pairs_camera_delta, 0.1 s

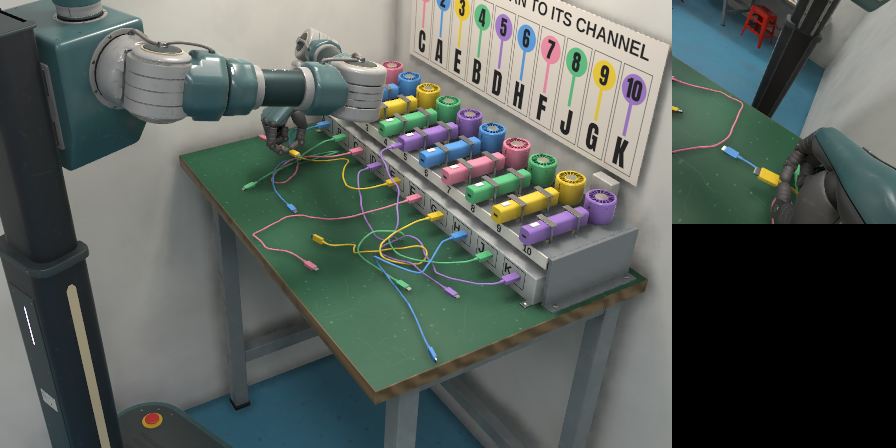R -99 -146 1694, 11 89 45, -85 32 -42, 0, tips 17 38 106, 20 52 108, 6 44 68, -10 41 61, -22 41 55. Base. Camera 892, 0 -83 -55

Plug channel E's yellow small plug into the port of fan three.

position x=+10 y=-7 z=+3 rotation rx=+0.0 ry=-12.2 rz=-7.9 grip=+1 thumb thumb_x=+1 thumb_y=+4 thumb_z=-2 index index_x=+1 index_y=-5 index_z=-3 middle middle_x=+0 middle_y=+0 middle_z=+0 little little_x=+0 little_y=+0 little_z=+0 | base forward=+0 left=+0 turn_left=+0.0
